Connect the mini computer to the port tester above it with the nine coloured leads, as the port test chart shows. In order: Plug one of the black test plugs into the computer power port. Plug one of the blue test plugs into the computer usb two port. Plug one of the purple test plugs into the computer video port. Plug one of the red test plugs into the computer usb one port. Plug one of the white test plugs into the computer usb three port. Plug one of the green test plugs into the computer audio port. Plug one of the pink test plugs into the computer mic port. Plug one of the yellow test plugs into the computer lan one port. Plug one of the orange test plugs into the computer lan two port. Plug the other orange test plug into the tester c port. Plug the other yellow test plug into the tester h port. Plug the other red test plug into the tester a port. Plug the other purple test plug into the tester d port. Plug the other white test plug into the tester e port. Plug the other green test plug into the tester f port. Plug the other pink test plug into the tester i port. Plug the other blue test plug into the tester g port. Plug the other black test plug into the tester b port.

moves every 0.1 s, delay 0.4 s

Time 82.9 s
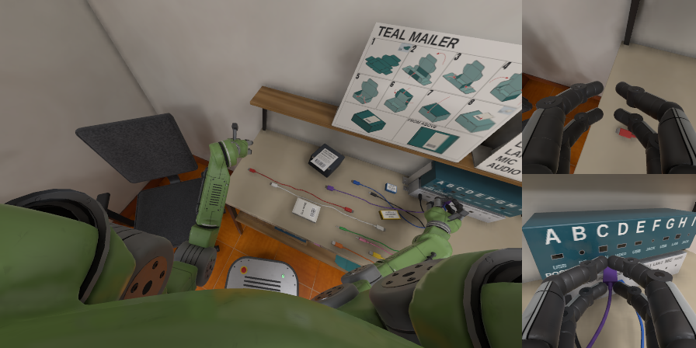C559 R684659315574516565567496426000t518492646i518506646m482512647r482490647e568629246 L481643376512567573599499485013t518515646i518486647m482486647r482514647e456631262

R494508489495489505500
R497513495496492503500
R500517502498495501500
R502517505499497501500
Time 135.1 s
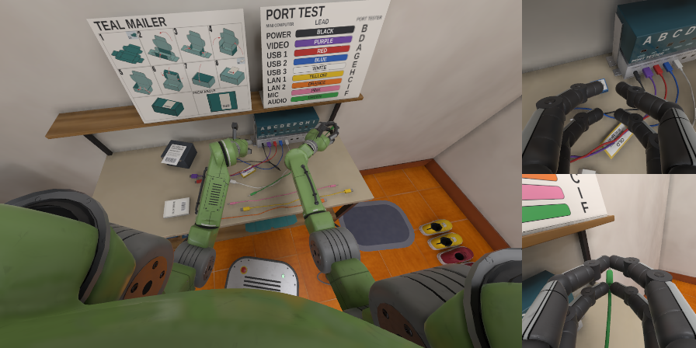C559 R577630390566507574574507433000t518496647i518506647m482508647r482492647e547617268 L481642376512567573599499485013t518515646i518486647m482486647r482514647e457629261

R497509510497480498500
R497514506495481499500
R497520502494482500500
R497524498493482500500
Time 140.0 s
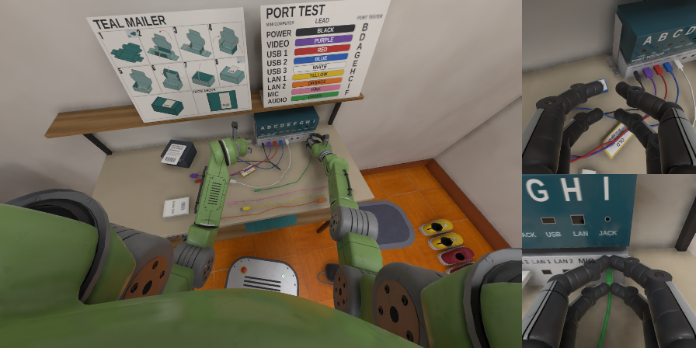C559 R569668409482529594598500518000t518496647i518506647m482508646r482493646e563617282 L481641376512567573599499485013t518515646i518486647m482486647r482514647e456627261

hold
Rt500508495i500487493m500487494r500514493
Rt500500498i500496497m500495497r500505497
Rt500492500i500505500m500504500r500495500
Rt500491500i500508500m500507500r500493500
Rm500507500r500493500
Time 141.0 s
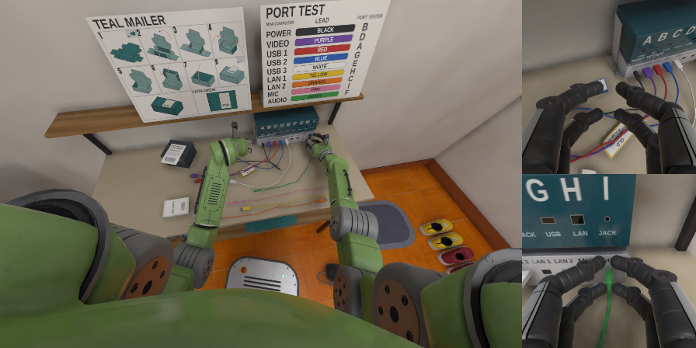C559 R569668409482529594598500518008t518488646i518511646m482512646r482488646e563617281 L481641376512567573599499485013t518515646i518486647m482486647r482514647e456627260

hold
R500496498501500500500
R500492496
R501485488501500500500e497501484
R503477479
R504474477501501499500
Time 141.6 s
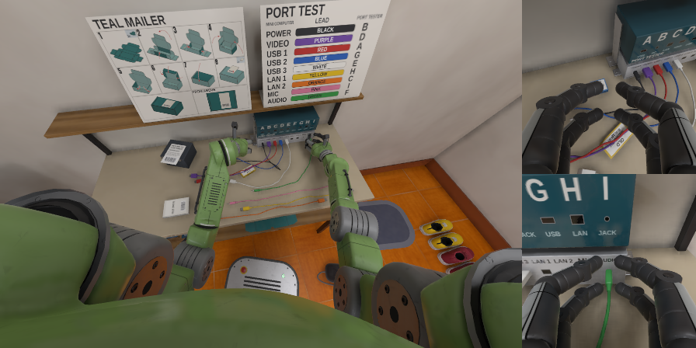C559 R569668408482529594598500518012t518486646i518514646m482515646r482485646e563617281 L481641376512567573599499485013t518515646i518486647m482486647r482514647e456627260

R505477482501503499500
R507483490502505499500
R509488499503508498500
R511490505504512497500
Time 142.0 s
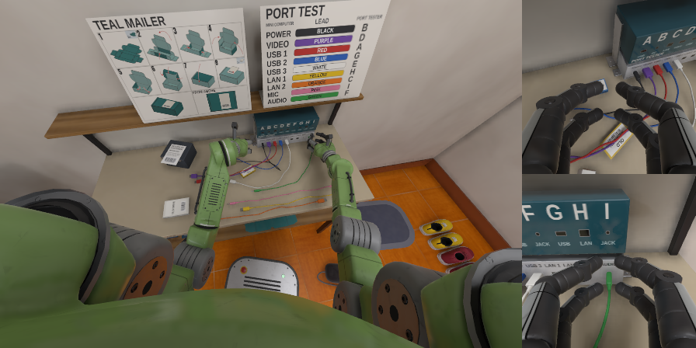C559 R570661402483528595598500518012t518486646i518514646m482515646r482485646e562617274 L481642376512567573599499485013t518515646i518486647m482486647r482514647e456628260

R513489506505515496500
R514488503505517496500
R514487500504518497500
R513488497504518497500
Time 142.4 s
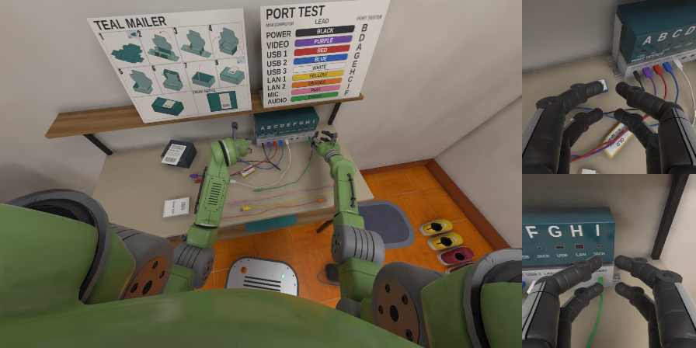C559 R574654400493525597600496508012t518486646i518514646m482515646r482485646e560614268 L481642376512567573599499485013t518515646i518486647m482486647r482514647e456628260

R513490494504518497500
R513491491503518497500e494501501
R512491489503518497500e494501500
R511492485503518498500
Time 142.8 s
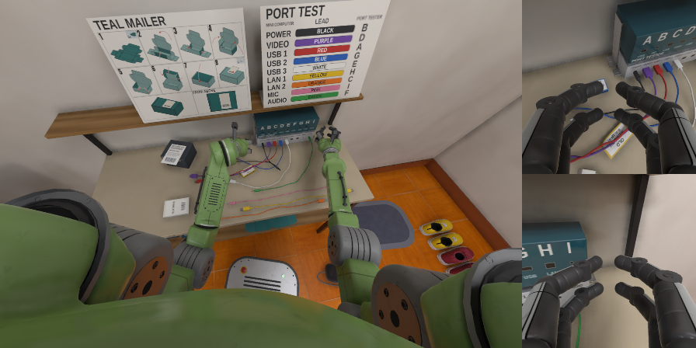C559 R581649401519519596598492482013t518486646i518514646m482515646r482485646e557614268 L481642376512567573599499485013t518515646i518486647m482486647r482514647e456628260

R510493482502518499500
R508495479502518500500
R507496477502519501500
R505498474501519501500
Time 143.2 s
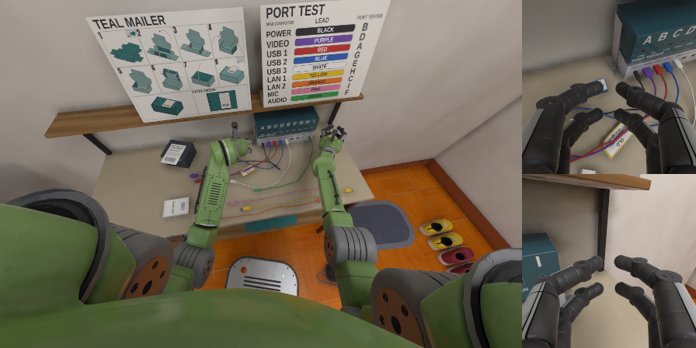C559 R588644397544513589590489457013t518486646i518514646m482515646r482485646e555613268 L481641376512567573599499485013t518515646i518486647m482486647r482514647e456628260

R503500471500518502500
R501503469500518503500
R499504467500519504500
R496506466500518505500
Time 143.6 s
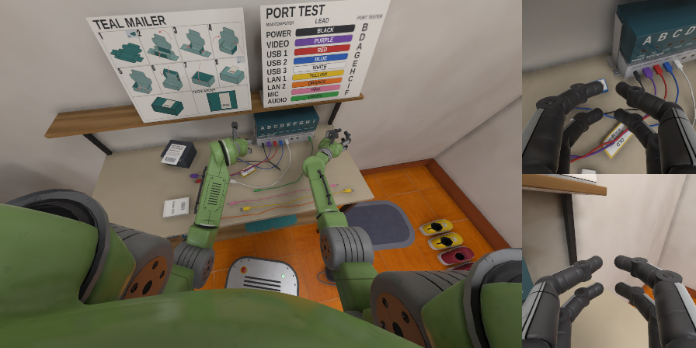C559 R592642388566511574575491434013t518486646i518514646m482515646r482485646e552612268 L481641376512567573599499485013t518515646i518486647m482486647r482514647e456627260

R494508465500518506500e494501499
R491511464499518507500e494507498 Le500501501
R488513463499517508500
R487513465499516508500
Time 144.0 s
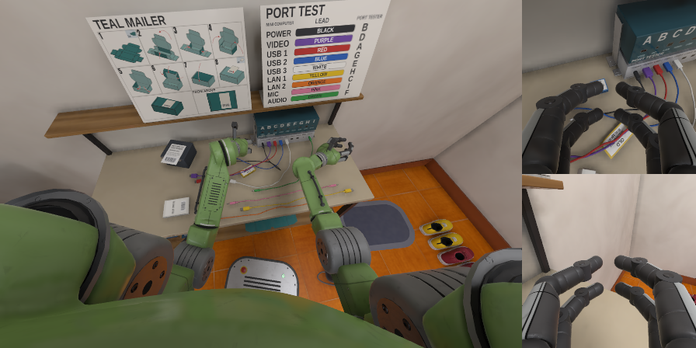C559 R592644373583515554555495417013t518486646i518514646m482515646r482485646e549611267 L481641376512567573599499485013t518515646i518486647m482486647r482514647e456627260

R486513467499514508500
R488512473499512507500
R491509480499509506500
R495505488499505504500
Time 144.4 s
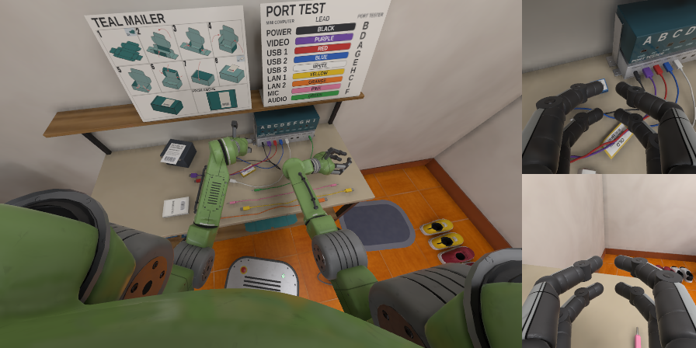C559 R588648357591524532534499406013t518486646i518514646m482515646r482485646e547611264 L481640376512567573599499485013t518515646i518486647m482486647r482514647e457627260

hold
hold
R500502499500501500500e499495505 Le500493497
R498512498
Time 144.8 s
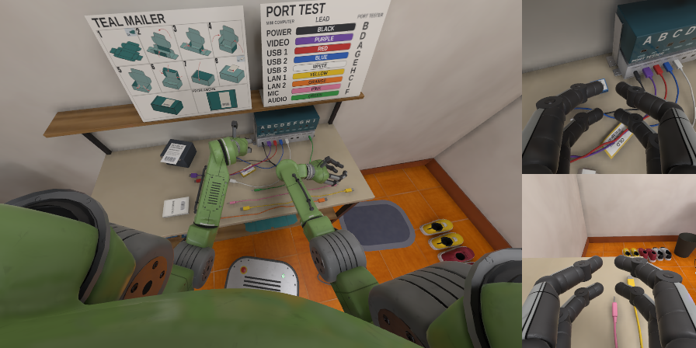C559 R584653347592533518519501402013t518486646i518514646m482515646r482485646e546611264 L482640376512567573599499485013t518515646i518486647m482486647r482514647e457627260

R496523497500501500500
R496532496
R496534496
R497530497
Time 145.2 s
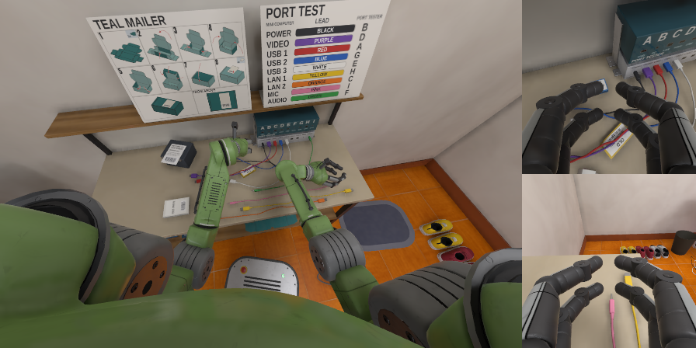C559 R583656346593534517518500402013t518486646i518514646m482515646r482485646e545611264 L482642376512567573599499485013t518515646i518486647m482486647r482514647e456627260

R498522499500500501500
R499514499e499511502 Le500499501
R501509499
R503504499
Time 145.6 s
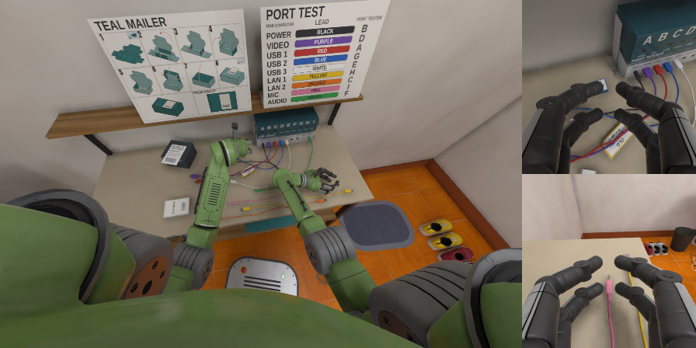C559 R582670345593534516517500401013t518486646i518514646m482515646r482485646e544616267 L482642376512567573599499485013t518515646i518486647m482486647r482514647e456627260

R504501500500500500500
R503501499
hold
Rm500500501
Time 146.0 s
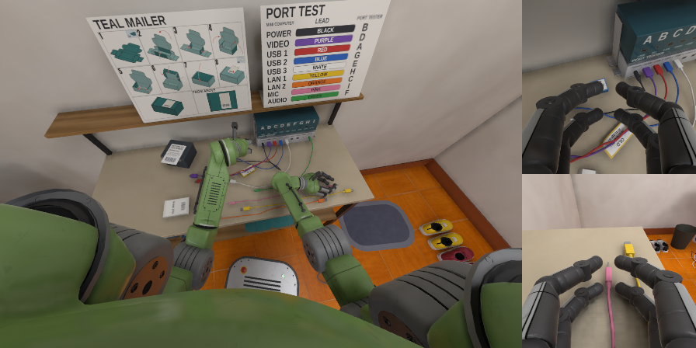C559 R582675345593534516517500401013t518486646i518514646m482515646r482485646e543619269 L482642376512567573599499485013t518515646i518486647m482486647r482514647e456626260

Rr500500501
Rt500502500i500498500m500499500r500502500
R502501499t500504500i500496500m500495500r500505500
R503501499
R503501499t500504500i500496500m500495500r500505500
Rt500504500i500496500m500495500r500505500
Rt500504500i500496500m500495500r500505500
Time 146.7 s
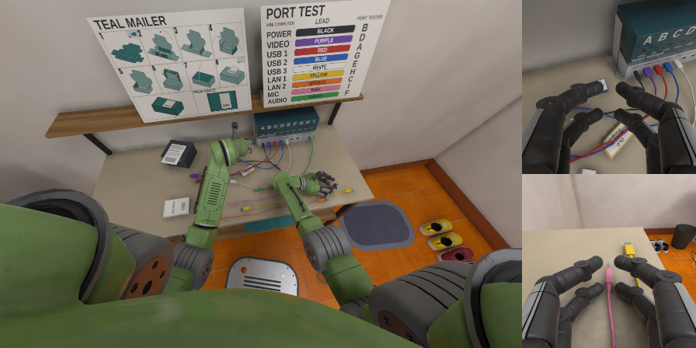C559 R582675345593534516517500401011t518487646i518513646m482514647r482486647e544619269 L482642376512567573599499485013t518515646i518486647m482486647r482514647e457626260

Rt500504501i500496501m500499500r500501500
Rt500500501i500499500m500497499r500503499
Rt500502498i500495497m500492496r500508496
Rt500506496i500490494m500487494r500513494
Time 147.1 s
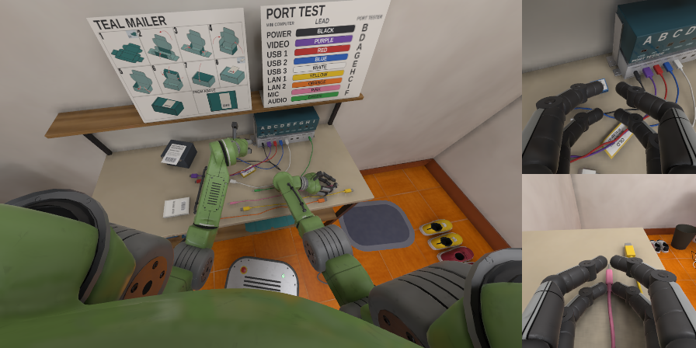C559 R583675345593534516517500401001t518492646i518509646m482510647r482490647e544619269 L482642376512567573599499485013t518515646i518486647m482486647r482514647e457626260

Rt500510495i500485493m500482492r500518492
hold
Ri500487494
hold
R501499499
R501488499
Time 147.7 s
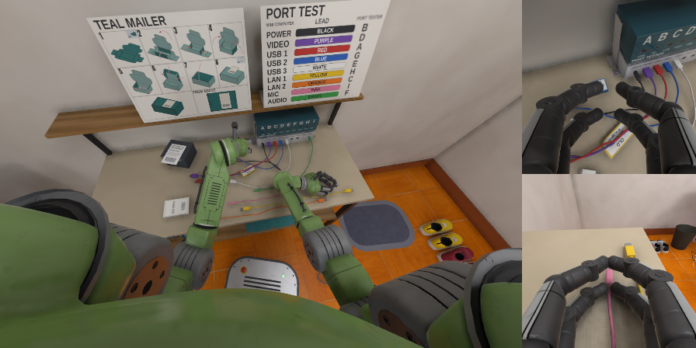C559 R583675345593534516517500401000t518494646i518505646m482508647r482492647e544619269 L482642376512567573599499485013t518515646i518486647m482486647r482514647e457626260

R502476502500499500500
R504467509502495498500
R506464517503492496500
R509467526504489495500
R510471533504485494500
R509475534504483494500
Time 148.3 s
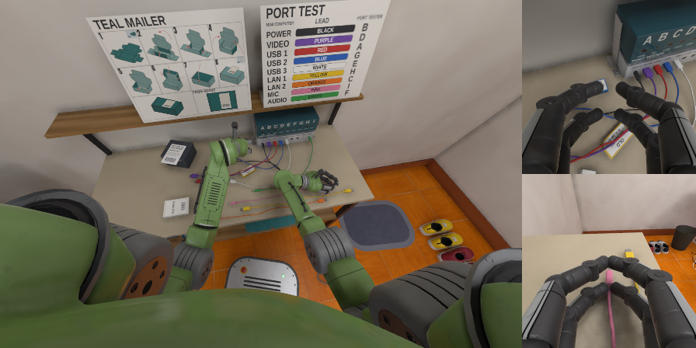C559 R583670345592534516517500402000t518494646i518505646m482508647r482492647e544618267 L481642376512567573599499485013t518515646i518486647m482486647r482514647e456626259

R507478534505483494500
R505480532505483494500
R502481531504482495500
R499484529503481496500
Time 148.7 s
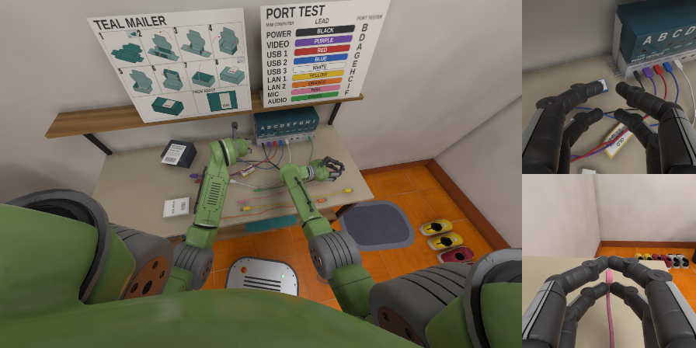C559 R587656357590527533534503406000t518494646i518505646m482508647r482492647e547616265 L482641376512567573599499485013t518515646i518486647m482486647r482514647e456626260

R497486528503481497500
R495490526502481497500
R492492524501481497500
R490495522500481498500
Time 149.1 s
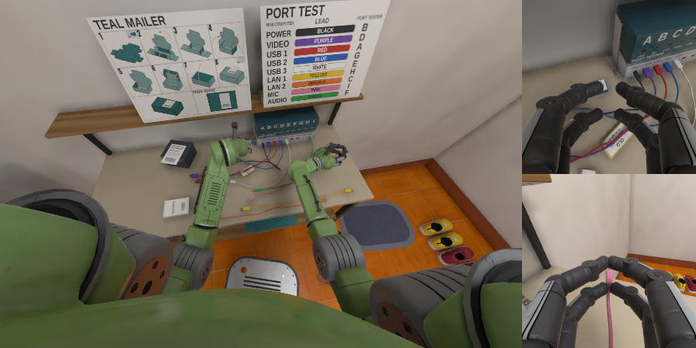C559 R589647373581517556556504418000t518494646i518505646m482508647r482492647e549617263 L481642376512567573599499485013t518515646i518486647m482486647r482514647e456626260

R489497519500481499500
R488500516499481499500
R487503513498481499500
R486507510497482500500
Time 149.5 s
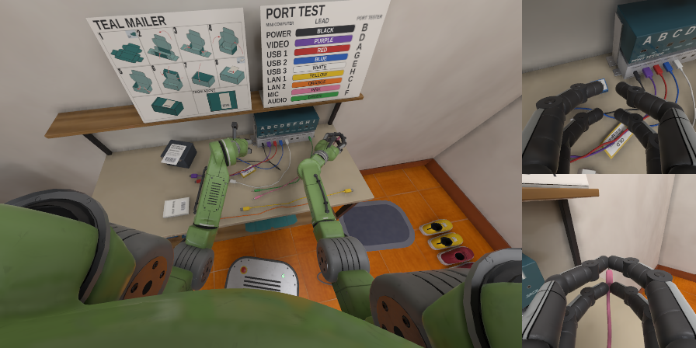C559 R586642385563512577577503436000t518494646i518505646m482508647r482492647e551617262 L481642376512567573599499485013t518515646i518486647m482486647r482514647e456626260

R485510507496482500500
R485512504495481500500
R485515501495482500500
R485518497494483501500
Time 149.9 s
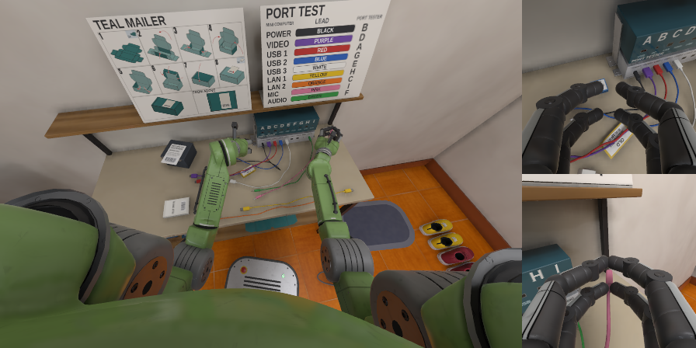C559 R581641394540513591591500459000t518494646i518505646m482508647r482492647e553617262 L481641376512567573599499485013t518515646i518486647m482486647r482514647e456626260

R485520494493483501500
R486521492492483501500e506486507
R488522491492485501500e506496506
R490525494493488501500
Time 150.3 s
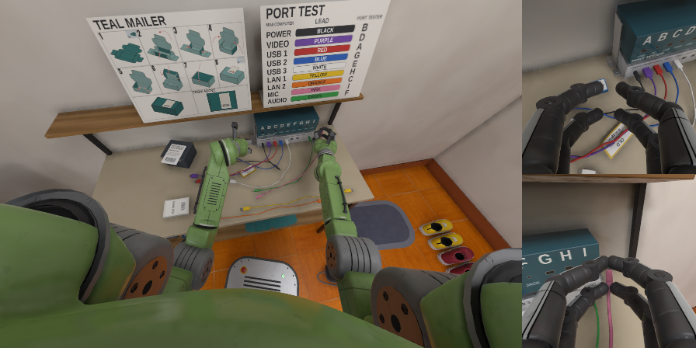C559 R573647396515519597599498485000t518494646i518505646m482508647r482492647e555612262 L481642376512567573599499485013t518515646i518486647m482486647r482514647e456626260

R492527499495491500500
R494523504497495500500
R497519506
R498510504
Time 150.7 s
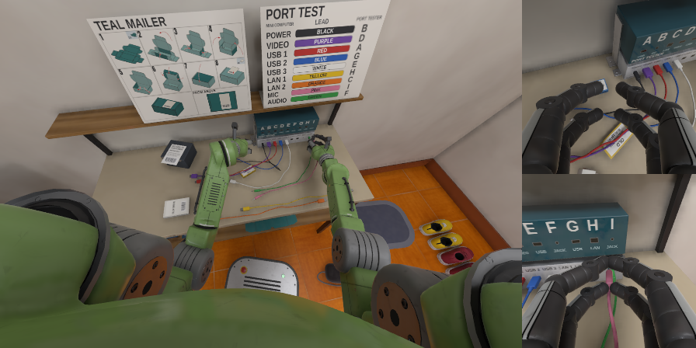C559 R567657394492529595600499509000t518494646i518505646m482508647r482492647e557607265 L481642376512567573599499485013t518515646i518486647m482486647r482514647e456626259

hold
R500499498
hold
hold
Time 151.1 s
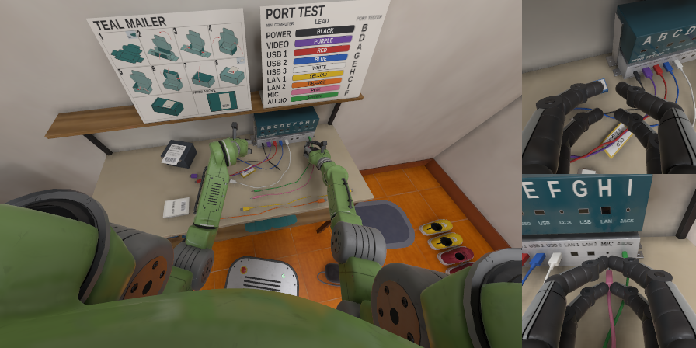C559 R564667395484534593598500517000t518494646i518505646m482508647r482492647e559611269 L481642376512567573599499485013t518515646i518486647m482486647r482514647e456626259

hold
R499500500
hold
hold
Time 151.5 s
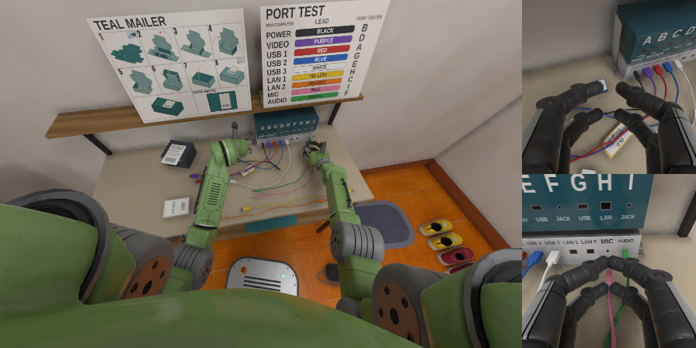C559 R564668395484534593598500517000t518494646i518505646m482508647r482492647e559612270 L481642376512567573599499485013t518515646i518486647m482486647r482514647e456626260

hold
R497499507502500500500
R495499515503500500500e500513511 Le500499501
R496499516
R497499512501500501500
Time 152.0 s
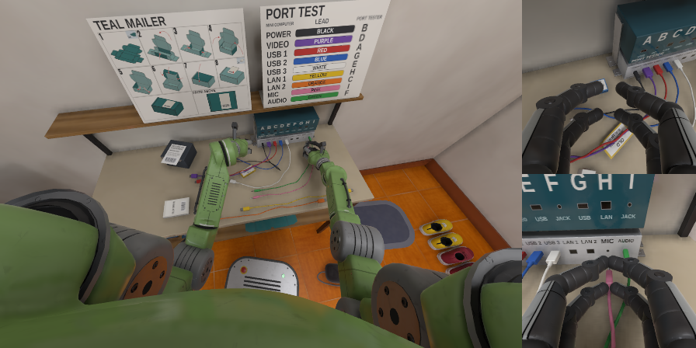C559 R563668395484534593598500517000t518494646i518505646m482508647r482492647e559612270 L481642376512567573599499485013t518515646i518486647m482486647r482514647e456626259

R497498508
R498499505
R499498504
R499499504
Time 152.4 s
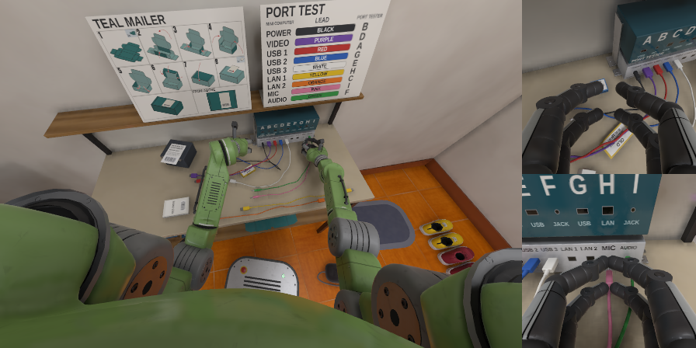C559 R562667401484532593598500517000t518494646i518505646m482508647r482492647e559614274 L481641376512567573599499485013t518515646i518486647m482486647r482514647e456625259

R499498506
R498499507
R498498509
R497499509
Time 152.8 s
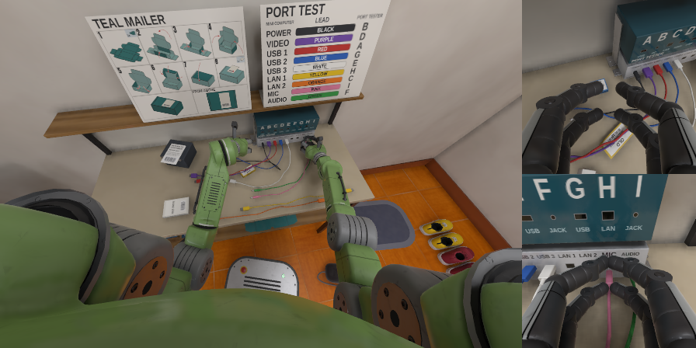C559 R561667404483531594598500517000t518494646i518505646m482508647r482492647e559615276 L481641376512567573599499485013t518515646i518486647m482486647r482514647e456625259

R497497511
R497497513
hold
hold
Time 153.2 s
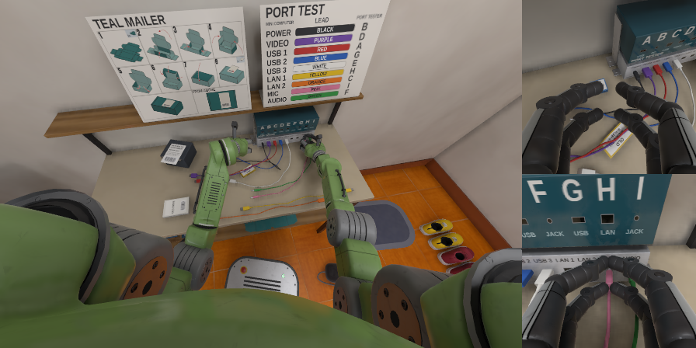C558 R561667407483532593598500517000t518494646i518505646m482508647r482492647e559615280 L481641376512567573599499485013t518515646i518486647m482486647r482514647e456625260

R498497505
R499498503
R498498502
R498498503
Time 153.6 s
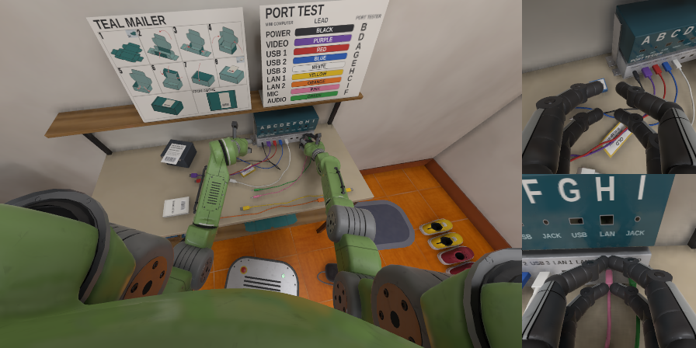C558 R561668409483532593598501517000t518494646i518505646m482508646r482492646e559614283 L481641377512567574599499485013t518515646i518486647m482486647r482514647e456625261

hold
hold
R499500500500500500500
hold
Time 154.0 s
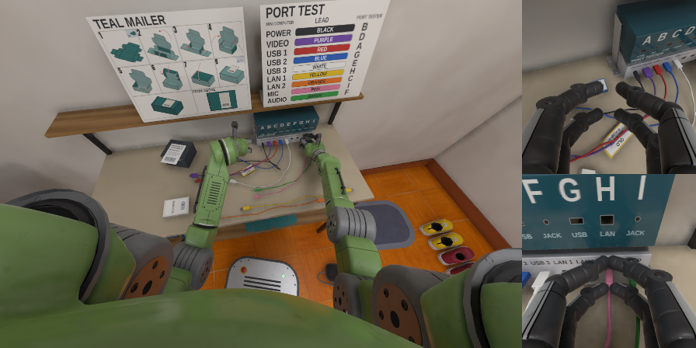C558 R561668408484532593599500517000t518494646i518505646m482508646r482492646e559614281 L481641376512567573599499485013t518515646i518486647m482486647r482514647e456625260

R499500500
R499499500
R500499499500500500500
hold
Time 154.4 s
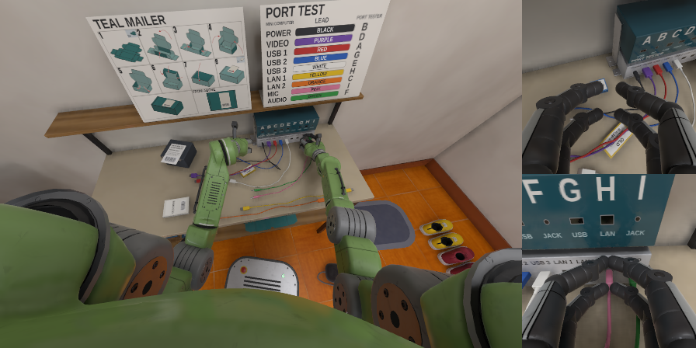C558 R561668408484532593599500517000t518494646i518505646m482508646r482492646e559614281 L481641376512567573599499485013t518515646i518486647m482486647r482514647e456625260

hold
hold
hold
Rt500508496i500489494m500485493r500514493
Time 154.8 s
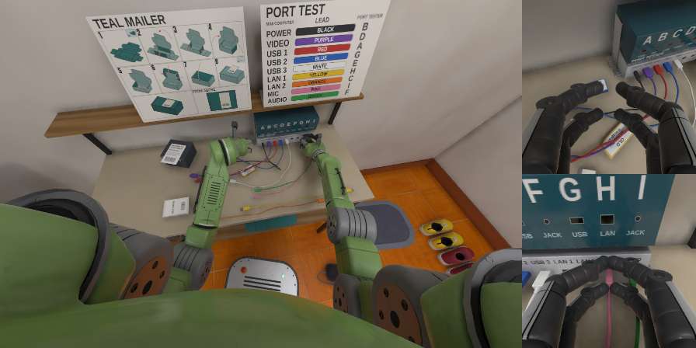C559 R561668407484533593599500517000t518494646i518505646m482508647r482492647e559614280 L481641376512567573599499485013t518515646i518486647m482486647r482514647e456625260

Rt500501499i500497498m500494497r500506497
Rt500494500i500506500m500503499r500497499
Rt500492501i500509501m500506500r500494500
Rm500506500r500494500
Rm500506500
Rm500505500
Rm500505501
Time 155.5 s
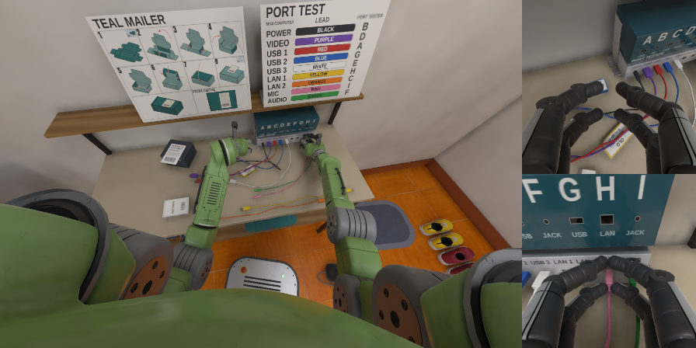C559 R561668407484532593599500517001t518491646i518508645m482510646r482490646e559614280 L481641376512567573599499485013t518515646i518486647m482486647r482514647e456625259

hold
hold
R500496498501500500500 L496499498501498500500
R500491495e499503493 L489498496501494501500
R501483488501499500500e499500484 L481497494502489501500e500501498
